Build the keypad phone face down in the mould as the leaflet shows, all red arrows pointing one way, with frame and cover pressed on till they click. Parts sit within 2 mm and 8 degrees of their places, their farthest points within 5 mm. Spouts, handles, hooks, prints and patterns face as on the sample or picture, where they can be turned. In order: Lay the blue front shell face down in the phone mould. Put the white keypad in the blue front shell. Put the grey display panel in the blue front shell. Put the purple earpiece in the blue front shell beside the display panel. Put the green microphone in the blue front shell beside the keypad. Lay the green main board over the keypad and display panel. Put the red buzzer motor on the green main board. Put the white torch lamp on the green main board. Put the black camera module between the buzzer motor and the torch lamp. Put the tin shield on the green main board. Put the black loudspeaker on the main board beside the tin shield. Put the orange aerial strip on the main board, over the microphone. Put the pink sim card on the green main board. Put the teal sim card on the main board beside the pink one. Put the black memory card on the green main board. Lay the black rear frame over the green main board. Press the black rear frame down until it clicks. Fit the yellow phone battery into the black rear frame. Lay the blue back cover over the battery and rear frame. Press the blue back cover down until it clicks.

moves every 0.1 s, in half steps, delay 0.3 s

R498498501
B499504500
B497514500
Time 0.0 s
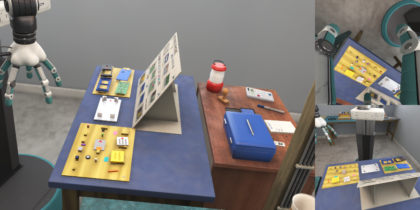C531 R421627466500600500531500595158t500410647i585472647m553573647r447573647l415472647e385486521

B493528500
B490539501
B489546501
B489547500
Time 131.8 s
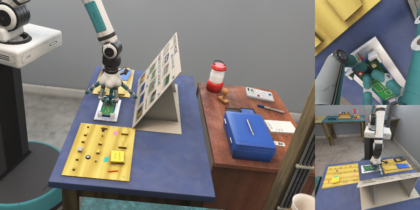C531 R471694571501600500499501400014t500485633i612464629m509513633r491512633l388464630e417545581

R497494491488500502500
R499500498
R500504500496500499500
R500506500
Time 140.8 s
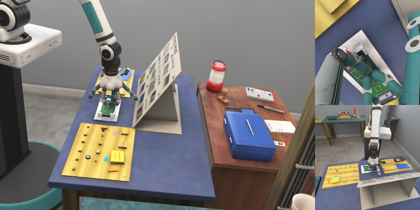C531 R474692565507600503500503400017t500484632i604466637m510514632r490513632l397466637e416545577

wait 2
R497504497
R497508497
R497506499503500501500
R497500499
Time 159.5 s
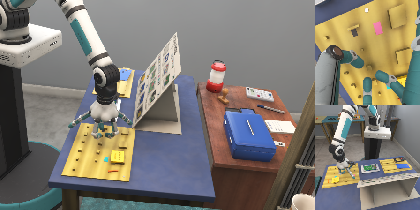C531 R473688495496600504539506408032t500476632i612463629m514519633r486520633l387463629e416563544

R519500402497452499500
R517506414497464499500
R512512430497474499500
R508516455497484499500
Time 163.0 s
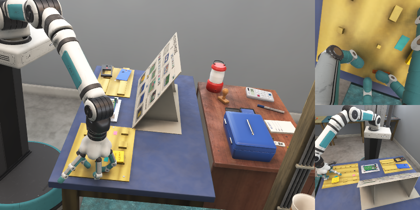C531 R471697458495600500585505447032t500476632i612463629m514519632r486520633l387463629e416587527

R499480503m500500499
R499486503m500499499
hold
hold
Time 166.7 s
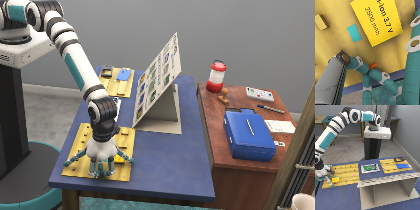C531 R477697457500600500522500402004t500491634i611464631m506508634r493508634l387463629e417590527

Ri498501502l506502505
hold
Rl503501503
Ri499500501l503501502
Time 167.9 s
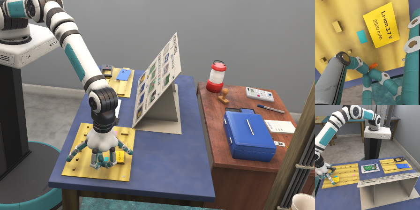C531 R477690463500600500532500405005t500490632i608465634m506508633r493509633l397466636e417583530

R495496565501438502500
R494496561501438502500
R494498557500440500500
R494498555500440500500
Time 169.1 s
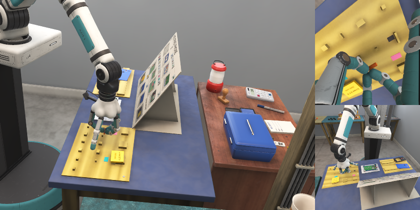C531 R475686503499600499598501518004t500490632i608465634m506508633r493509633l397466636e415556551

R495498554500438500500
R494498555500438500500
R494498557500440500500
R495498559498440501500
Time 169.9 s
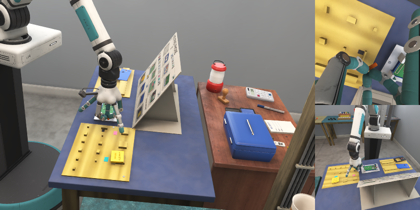C531 R473686527500600496545503589004t500490632i608465634m506508633r493509633l397466636e414548563

R494518561500458500500
R495524542502474499500
R497524522502488499500
R498516507
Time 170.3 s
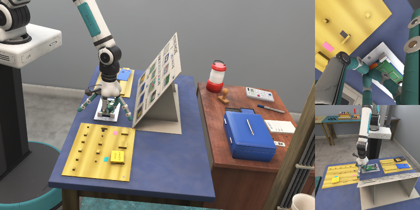C531 R472689541501600496508504600004t500490632i608465634m506508633r493509633l397466636e414546569

hold
hold
R497498499
hold
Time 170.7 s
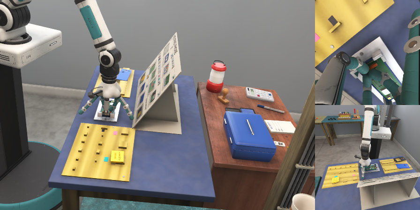C531 R472693544501600497502503600004t500490632i608465634m506508633r493509633l397466636e416548569

hold
hold
R497500497
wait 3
R497500499502498499500
R497502499504498499500
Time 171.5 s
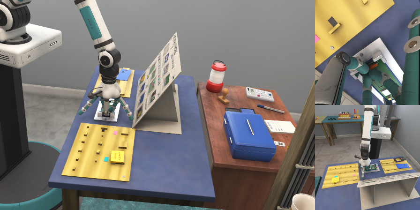C531 R472693544501600497503503600004t500490632i608465634m506508633r493509633l397466636e416548569

R497504499
R497504499
hold
hold
hold
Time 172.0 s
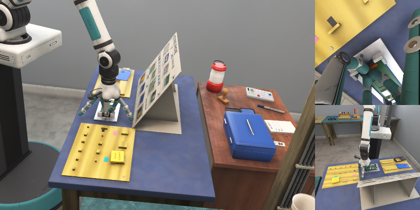C531 R472694544502600499502501600004t500490632i608465634m506508633r493509633l397466636e417548568

R498500501
R496500501502500499500
hold
hold
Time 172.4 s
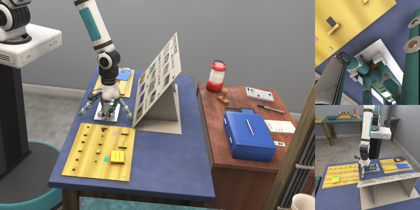C531 R472694544502600498502501600004t500490632i608465634m506508633r493509633l397466636e417548568

hold
hold
hold
hold
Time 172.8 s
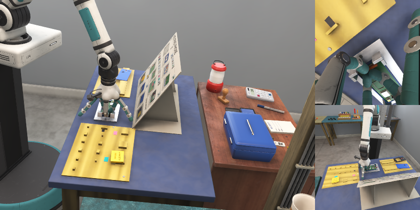C531 R472694544502600499502501600004t500490632i608465634m506508633r493509633l397466636e417548568

Rt500501500m499499499r501499499
Rt500501500m500499500r500499500
Rt500499500m500501500r500501500
Rm501501500r500501500
Rt500498500m501502500r499502500
Rt500496500i502499498m502503499r499503499l495499497
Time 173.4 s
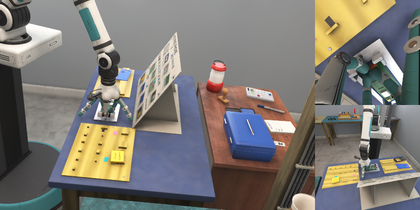C531 R472694544502600499502501600005t500490633i608465634m507508634r493509633l397466636e417548568

Ri504499497l493498495
Ri504499496l493498495
Ri504499496m500501500l496499496
hold
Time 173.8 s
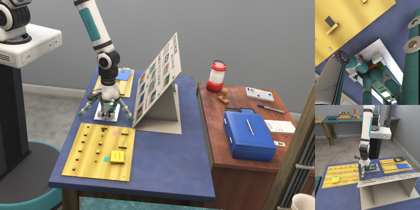C531 R472694544502600499502501600011t500487632i608465633m508511633r492511632l392465634e417548568

Rl498499498
Rl498499498
hold
Rl497499497
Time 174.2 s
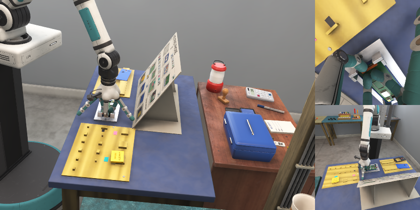C531 R472694544502600499502501600013t500486632i612464630m509512633r491512632l391465633e417548568

hold
R500490500
R499474498
R499464492498512501500l497499497
R502460480497530503500
R507466472498544505500t500496500m502503500r498503500
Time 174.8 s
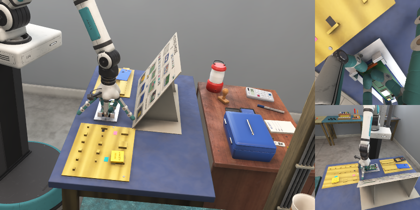C531 R472693544502600499502501600013t500486632i612464629m508512633r491512632l389464631e416548568

R507478470498550505500t500493500m504506500r496506500
R505490473498554505500t500490500m506508500r494508500
R504492475498554505500t500489500m507509500r493509500
R505494477498554507500t500489500m507510500r493509500
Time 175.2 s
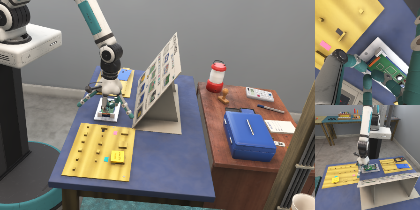C531 R473685539499600497530503595019t500482632i612464629m510514632r490514632l389464630e413546568

R505496477498554507500t500489505m507510505r493509505
R503498478498554507500t500491506m506509507r494509507
R503496478500554506500r496506506
R505498477500554506500t500498502
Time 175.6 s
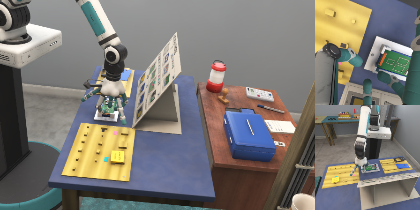C531 R474684534493600498566507575046t500468634i612464629m518525634r482525633l388464630e416548566

R504498475502554506500
R504500475502554506500
R504502473502554506500
R505506473501548504500
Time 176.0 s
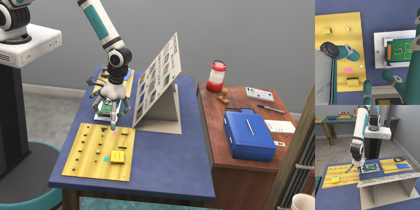C531 R475684529487599502590510543058t500463639i612464629m522531639r478530639l388464630e418552562

R504512475503540503500t500499501
R502518480503530501500
R502522487501518502500t500499501
R500518494500508500500
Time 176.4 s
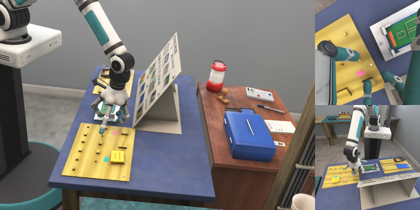C531 R477685524486599508598513512059t500463639i612464629m522531639r478531639l388464630e419555559

hold
hold
hold
hold
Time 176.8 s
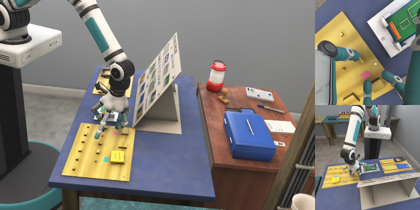C531 R477690522486598510599514500059t500462640i612464629m522531639r478531639l388464630e421559555

R498510501
R497520499
R497522499
R497518499
R495510491
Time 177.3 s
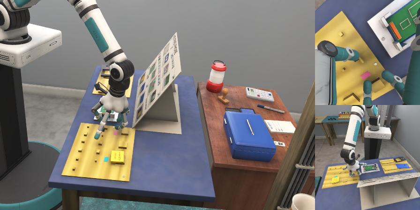C531 R477691522486598510599514500059t500462640i612464629m522531639r478531639l388464630e422561555

R490502484
R487498479
R487498479r499501501
R487498479
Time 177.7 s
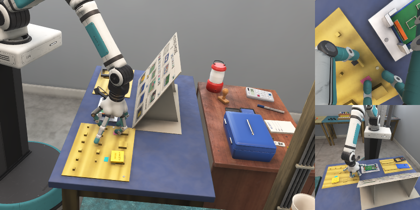C531 R476695521486599510599514500059t500462640i612464629m522531639r478530639l388464630e423562553

R486498477
R486500477
R486500477
R487500479
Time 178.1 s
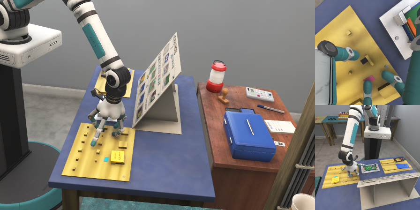C531 R474694517486599510599514500059t500462640i612464629m522531639r478531639l388464630e422562552

R487500479
R487498481
R488498483
R492500490r499501501
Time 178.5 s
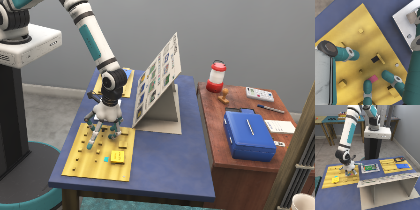C531 R471695511486599510599514500059t500462640i612464629m522531639r478530639l388464630e420563549

R497498497
R498494501
R498490501
R497484497
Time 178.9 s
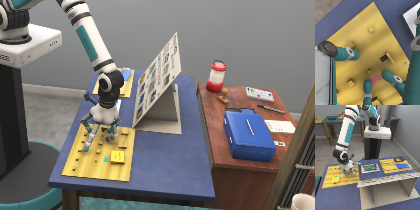C531 R470694508486599510599514500059t500462640i612464629m522531639r478531639l388464630e419563547

R496480495
R497486497r500499500
R497494499
hold
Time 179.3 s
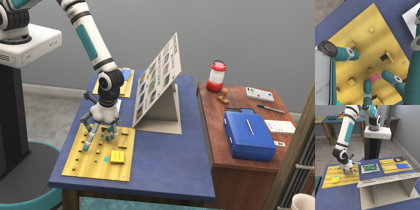C531 R469693508486599510599514500060t500462640i612464629m522531639r477531640l388464630e419562548

hold
R501496502t500502498m499498498r501499498l499500499
R503492503500498500500t500506494m497496494r503496494
R501494502497494497500t500508493m495493494r505494493
R498496501496490495500t500510495m494492496r506492495
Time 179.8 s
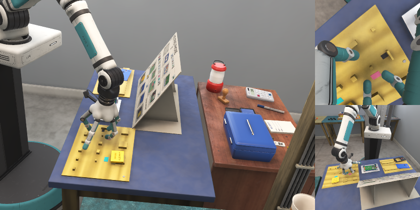C531 R469691507486598510599514500060t500462640i612464629m522531639r477530640l388464630e418561548

R496498501496488493500m494492498r506492498
R501498502495488491500m497495499r504495499
R506502506496492495500t500503500m498497500r503497500
R514506510499496498500t500494502m499499499r501499499
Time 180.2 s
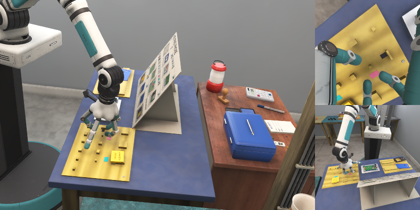C531 R470690508488599508599512505040t500472633i612464629m516523633r483523633l389464631e417559549

R514512510t500499499i497501503m496495497r504495497l500500499
R511516507t500503500i501500500m500499500r500499500l497499497
R506516504
R501514502t500503500l496499496
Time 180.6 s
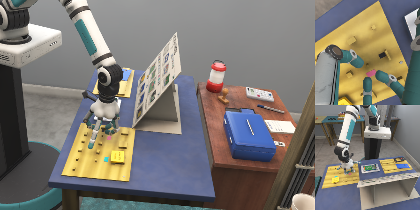C531 R472692509491599506599509510033t500472633i612464629m514519632r486519632l389464631e418560550

R498512501m501501501l497499497
R498510501l497499497
R498506501
R500504500i502499498
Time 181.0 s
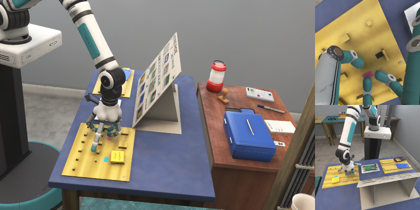C531 R473695510491599506599509510029t500477633i612464630m513518632r487518633l389464631e420562549

R500504500
R498504501
R498502501
hold
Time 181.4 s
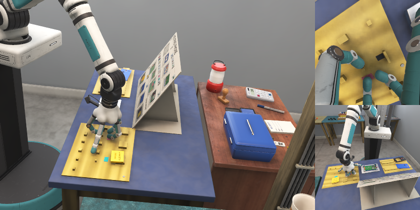C531 R473697510491599506599509510029t500477633i612464630m514518633r486518633l389464631e420563549

Rr500501501
Ri499500500
hold
R494500496
R492500488r499502501
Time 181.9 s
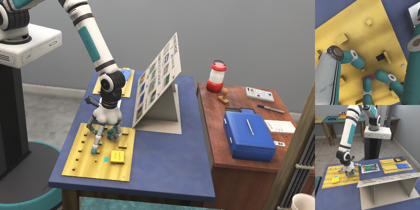C531 R473697510491599506599508510029t500477633i613463629m514518633r487518632l388464630e421563549

R488500485i501500500
R488500485i500500501
R489498487i500500501r498502502
R492498488
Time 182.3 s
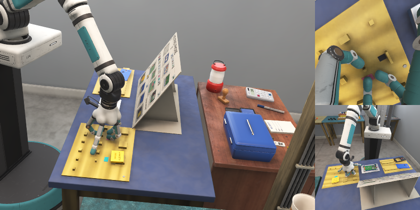C531 R472697508491599506599508510029t500477633i612463629m514518633r487518632l388464630e420563548

R496500493
R497500497i501500499
R498496501
R498490501
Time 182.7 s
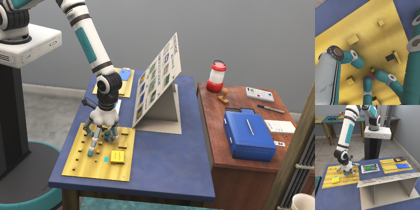C531 R471697505491599506599508510030t500477633i612464630m514518633r487519632l388464630e419564547

R502482499
R504480499r500499500
R504486499r501499499
hold
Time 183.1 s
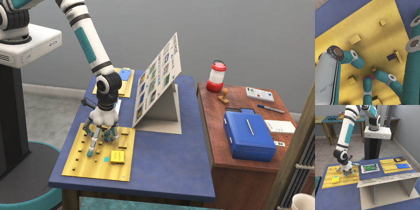C531 R471696505491599506599508510031t500477633i611464631m514518633r486520633l388464630e419563547

hold
R498498501
hold
hold
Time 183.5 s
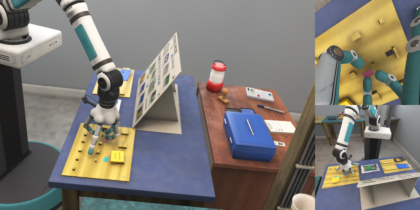C531 R472694505491599506599509510030t500477632i611464631m514518633r486519633l388464630e419562547

R508494497
R516490492497502499500
R518492492494510496500
R514496493492518490500t500502500m499499500r501498500l499499499
R511496494492518490500t500501500m499500500r500499500
R509496495494514494500t500503498i501500499m497497498r502497498l500500499
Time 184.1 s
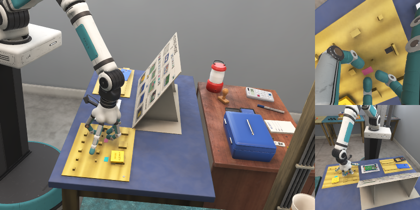C531 R474693504492600504599508509030t500477632i611464631m514518633r486519633l388464630e419563548

R504498499497508497500t500501500i502499498m499499500r501499500l499500499
R500500500t500501499i502499498m499499499r501499499l499500499
Rt500506497i499500500m497495497r503496497l503501503
Rt500501501i501500499m500499501r501499501l499500500
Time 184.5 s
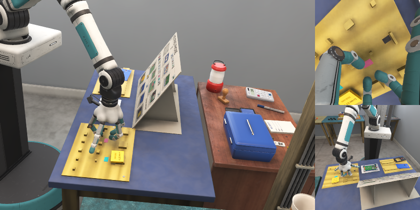C531 R477693502497600500600503497026t500479632i611464631m512517632r487517632l389464630e419561548

R498500501t500503499i500500499m498497499r502497499l502501501
R498512501t500498502i504499497m501501502r499502502l499500499
R496522499m501501501r499501501l498499498
R496526499500502500500r499501501l496499496
